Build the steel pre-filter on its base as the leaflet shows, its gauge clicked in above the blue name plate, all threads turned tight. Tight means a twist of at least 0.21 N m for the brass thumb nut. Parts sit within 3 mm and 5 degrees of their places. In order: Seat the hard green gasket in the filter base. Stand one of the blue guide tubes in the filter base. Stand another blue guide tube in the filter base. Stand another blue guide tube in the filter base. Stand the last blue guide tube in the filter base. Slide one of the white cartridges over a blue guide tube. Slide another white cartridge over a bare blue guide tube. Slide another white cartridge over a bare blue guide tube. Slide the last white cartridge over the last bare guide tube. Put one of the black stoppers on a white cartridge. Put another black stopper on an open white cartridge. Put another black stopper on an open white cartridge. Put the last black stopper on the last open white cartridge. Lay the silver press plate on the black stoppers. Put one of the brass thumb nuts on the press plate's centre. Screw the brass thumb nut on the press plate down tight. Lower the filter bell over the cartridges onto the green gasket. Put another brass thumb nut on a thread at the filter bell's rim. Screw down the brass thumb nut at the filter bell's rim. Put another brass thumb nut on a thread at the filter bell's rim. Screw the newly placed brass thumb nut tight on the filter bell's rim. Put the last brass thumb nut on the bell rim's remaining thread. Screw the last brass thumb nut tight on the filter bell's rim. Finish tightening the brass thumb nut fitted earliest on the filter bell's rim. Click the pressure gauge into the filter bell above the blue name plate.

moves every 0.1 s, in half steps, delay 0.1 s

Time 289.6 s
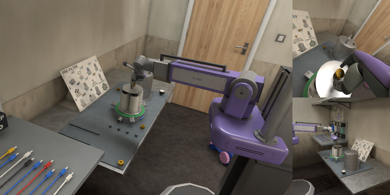C529 R496648556479598506526500597021t515519622i515577623m507533579r492530571l483531563e522598510

Rt500501500i500497500m499503506r499501503l500501506
Rt500501500m499501503r499501503l500501504
Rm500501502r499501503
R497500499m500500502r500500502l500501502
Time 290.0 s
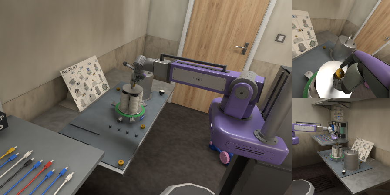C529 R496648556479598506526500597020t515520622i515574623m506536585r491531576l482532569e522598510

R497484497
R498462495500498500500m500500501
R495452483496486500500
R491456469490470498500
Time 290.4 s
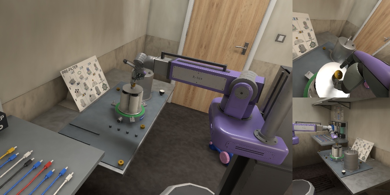C529 R496643555479598505525500597019t515521622i515574623m506536587r491531578l481532570e522595510

R485462456485456496500
R482462449482448495500
R484470455485454496500
R489480465491466495500
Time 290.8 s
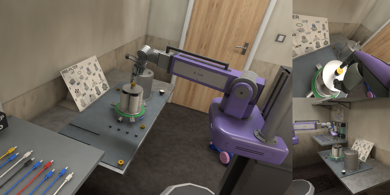C529 R494635546483598490496510599019t515521622i515574623m506536587r491531578l481532570e526585509

R491492480495480498500
hold
hold
hold
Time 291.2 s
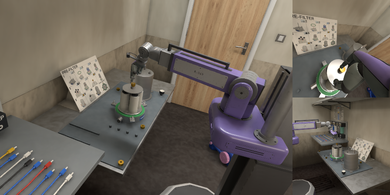C529 R493633543486598485484513598019t515521622i515574623m506536587r491531578l481532570e527582508

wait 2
Rt500498500i500503500m500501502
Rt500490502i501512500m499509515r499502510l500501504
Rt500479502i502522498m498528531r498514530l498507518
Rt500476500i505525496m497557532r496546542l492533533
Rt500479498i505518496m498552521r497570530l491559526
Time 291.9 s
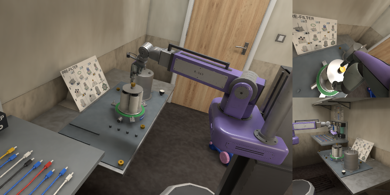C529 R493633543486598485484513598039t515511624i516586623m505545603r490534590l481533577e527582509

Rm500535506l491559509
Rm501519500r500528499l497533498
Rr500511497l500514495
hold
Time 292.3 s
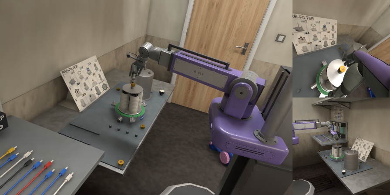C529 R493633543486598485484513598093t515491622i521603619m504599624r487601621l471595601e527582509

Rl500505498 B500497500
B500490500
Rl500502499 B501482500
B501474500
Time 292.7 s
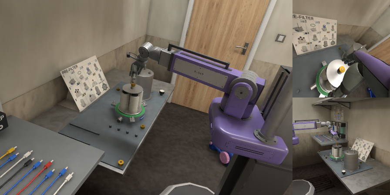C529 R493632544486598485484513598093t515490622i521603619m504604623r487606620l471601599e528582510

R497502499 B501466500
B501459500
B501452500
B501445499
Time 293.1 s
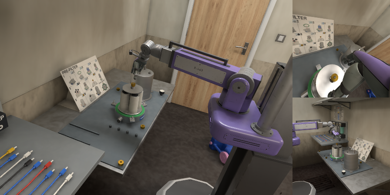C529 R496632558486598485484513598093t515490622i521603619m504604623r487606620l472601598e530582524

B501441499
B502437500
B502431500
B502430500
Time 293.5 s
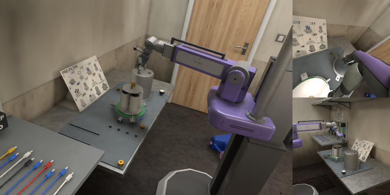C529 R501632583486598485484513598093t515490622i521603619m504604623r487606620l472601598e535582549

R501502502 B502430500
B502429500
B501429500
B501430499
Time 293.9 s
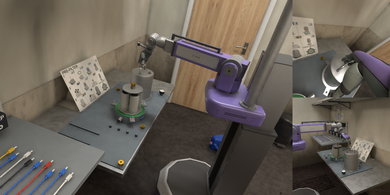C529 R506633613486598485484513598093t515490622i521603619m504604623r487606620l472601598e542582580

B502432499
B502435500
B502441500
B502445500
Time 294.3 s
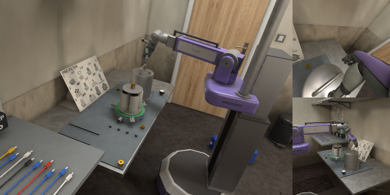C529 R512633642486598485484513598093t515490622i521603619m504604623r487606620l472601598e548582609

B501451500
B501456500
B501464500
B501472500
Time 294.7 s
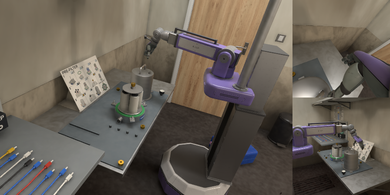C529 R516633664486598485484513598093t515490622i521603619m504604623r487606620l472601598e552582631

B500479500
B500488500
hold
hold
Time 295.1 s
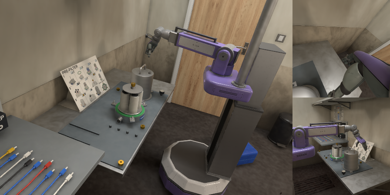C529 R518633673486598485484513598093t515490622i521603619m504604623r487606620l472601598e554582640

hold
hold
R497498484497484499500t500501500i500499500r500499500
R491498465494466496500t500505500i500496501m500496499r500496500l500497502
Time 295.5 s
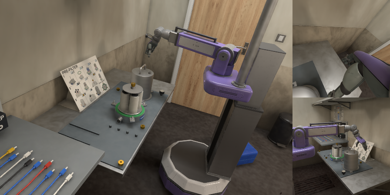C529 R518633672486598485484513598093t515490622i521603619m504604623r487606620l472601598e554582640

R485496452492454493500t500508500i500494502m500493499r500492500l500495503
R483498446490448492500t500510500i500492503m500490500r500490500l500493504
R482498445488446488500t500511500i500493502m500490500r500490500l501492504
R483500442487444486500t500511500i500493502m500489500r500490500l501491504
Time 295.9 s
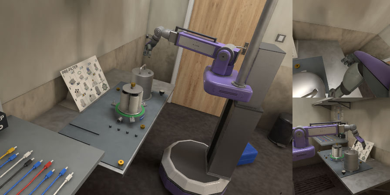C529 R515633664495597478459519589084t515498622i521597621m504598623r487598620l472597601e554581638

R481500443488444483500t500511500i500492501m500489500r500489500l501491503
R480502441489444481500t500509500i500490501m500489500r500489500l500491503
R480500441491444480500t500507500m500495500r500496500l500497501
R482500440493444479500t500505500i500494500m500495500r500496500l500498501
